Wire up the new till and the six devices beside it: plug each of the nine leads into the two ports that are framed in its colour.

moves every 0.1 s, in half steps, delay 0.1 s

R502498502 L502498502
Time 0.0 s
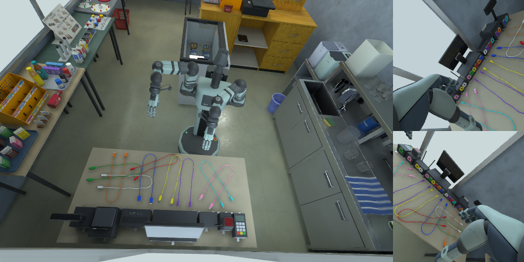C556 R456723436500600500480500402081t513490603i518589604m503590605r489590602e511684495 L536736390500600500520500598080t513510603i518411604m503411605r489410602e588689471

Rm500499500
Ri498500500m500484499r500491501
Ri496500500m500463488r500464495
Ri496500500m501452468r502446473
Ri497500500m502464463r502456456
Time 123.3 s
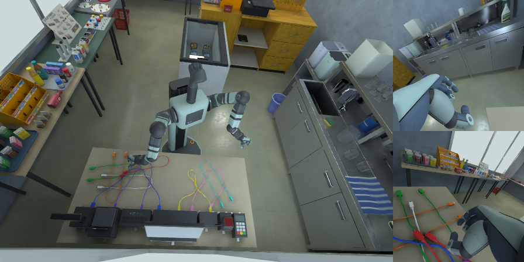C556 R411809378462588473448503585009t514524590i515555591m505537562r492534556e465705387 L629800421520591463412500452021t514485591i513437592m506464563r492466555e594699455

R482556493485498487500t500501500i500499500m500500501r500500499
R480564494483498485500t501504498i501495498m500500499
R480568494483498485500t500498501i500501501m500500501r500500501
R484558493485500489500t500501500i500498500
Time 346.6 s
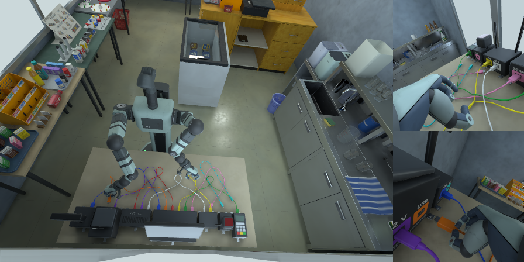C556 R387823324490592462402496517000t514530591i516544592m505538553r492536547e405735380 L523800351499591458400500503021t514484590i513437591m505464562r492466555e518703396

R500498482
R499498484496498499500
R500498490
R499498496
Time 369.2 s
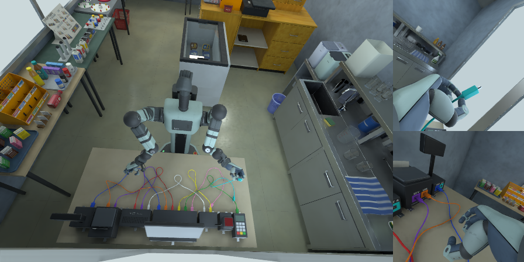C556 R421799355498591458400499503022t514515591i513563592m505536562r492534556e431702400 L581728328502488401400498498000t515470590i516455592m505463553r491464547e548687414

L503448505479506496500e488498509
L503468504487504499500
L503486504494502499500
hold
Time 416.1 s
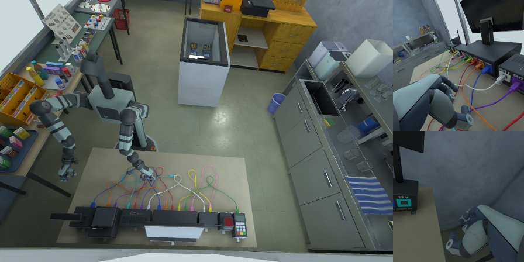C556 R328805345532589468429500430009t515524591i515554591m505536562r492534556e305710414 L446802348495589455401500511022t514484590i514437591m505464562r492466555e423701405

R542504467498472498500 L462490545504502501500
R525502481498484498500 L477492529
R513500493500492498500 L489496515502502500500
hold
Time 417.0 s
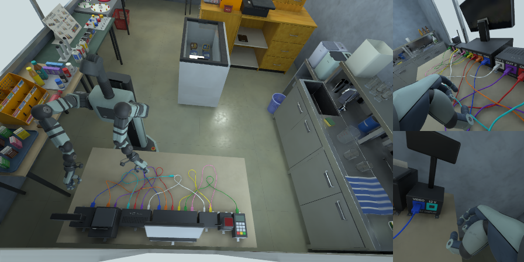C556 R338806337540588475446500416009t515524590i515555591m505536562r492533556e305715411 L436800358494591458401500514022t514484590i514437591m505464562r492466555e418696411

B498505512
B495511524
B493517537
B491522548
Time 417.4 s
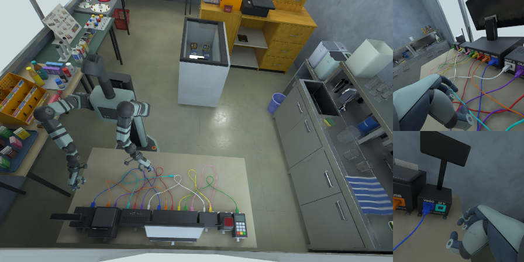C556 R352806336542588477452500412009t515524590i515555591m505536562r492533556e315714408 L448799364497591458400501507022t514484590i514437591m505464562r492466555e427696415

B489526558
B488530565
B487532570
B486532573
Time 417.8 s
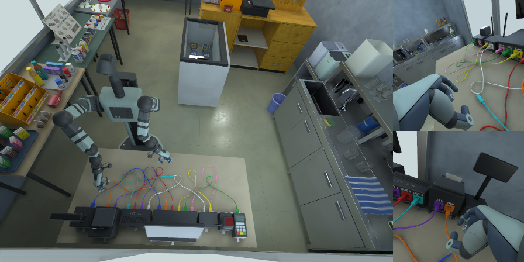C556 R396806338545588486470500405009t515524590i515555591m505536562r492533556e344714401 L484800384505591458401500488022t514484590i514437591m505464562r492466555e453696430

B485532574
B486531571
B487530567
B488527562
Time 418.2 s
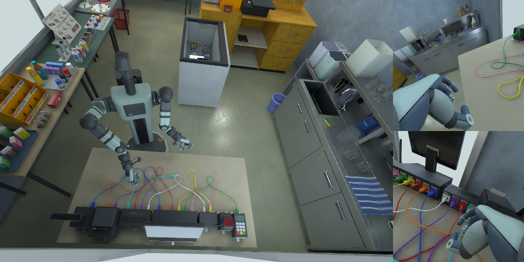C556 R442806351547588496492500400009t515524590i515555591m505536562r492533556e377714401 L518800416514591460406500466022t514484590i514437591m505464562r492466555e477696453

B490523553
B492519543
B494515532
B496509519
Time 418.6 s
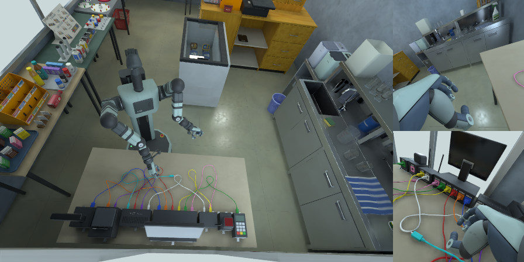C556 R469806364547588503506500400009t515524590i515555591m505536562r492533556e398715405 L536800439520591463412500453022t514484590i514437591m505464562r492466555e489696470

B499503507
hold
hold
hold
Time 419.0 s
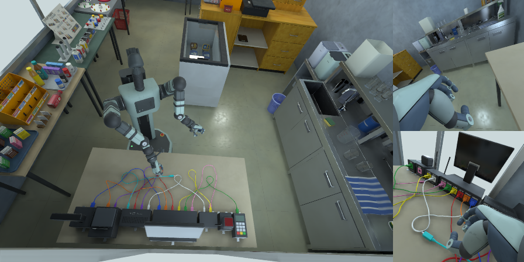C556 R470806365547588503507500400009t515524590i515555591m505536562r492533556e400715405 L536800440520591463412500452022t514484590i514437591m505464562r492466555e490696471

hold
hold
hold
hold
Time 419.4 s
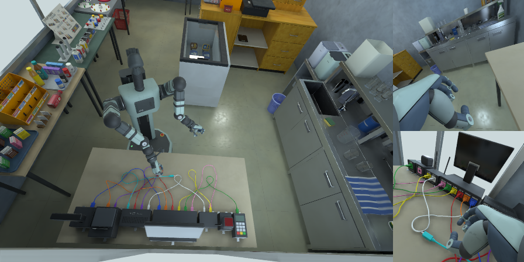C556 R471806365547588503507500400009t515524590i515555591m505536562r492533556e400715405 L537800441520591463412500452022t514484590i514437591m505464562r492466555e490696471

R498500500t500499500
R502510502t499497500i499502500
R511522504
R519542504500500502500t500498500
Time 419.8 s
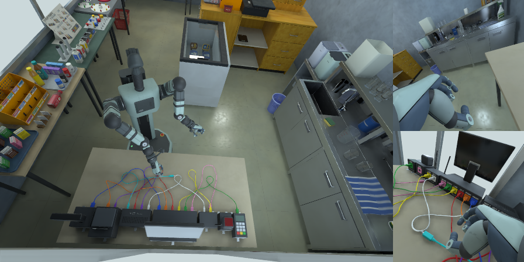C556 R472808365547588503507500400011t514522590i514556591m505536562r492533556e401717405 L536800441520591463412500452022t514484590i514437591m505464562r492466555e490696471

R527558505499498504500
R531568504
R531570504498500502500
R524562505500500502500
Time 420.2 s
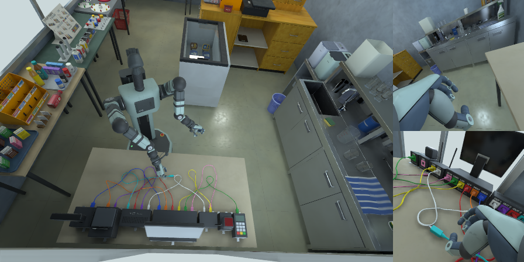C556 R479823366544590503508500400012t514522590i514557591m505536562r492533556e411728404 L537800441520591463412500452022t514484590i514437591m505464562r492466555e490696471

R517550505
R511532504
R502516502498500500500
hold
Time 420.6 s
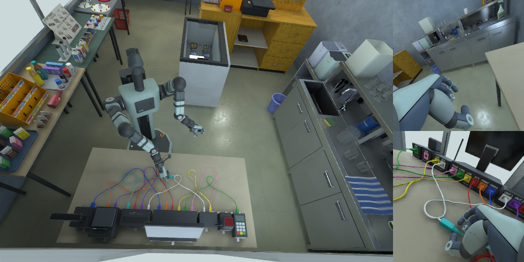C556 R481831366544590503508500400012t514522590i514557591m505536562r492533556e415735404 L537800441520591463412500452022t514484590i514437591m505464562r492466555e490696471

R498500502500500500500
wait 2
R496502499
R493506497
R495510497
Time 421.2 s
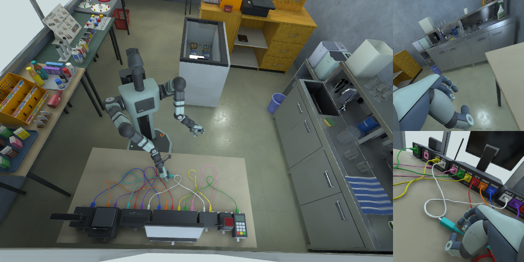C556 R481832366544590504508500400012t514522590i514557591m505536562r492533556e415736403 L537800441520591463412500452022t514484590i514437591m505464562r492466555e490696471

R498512498
R498508500
R498508502
Rt499500501i500500501
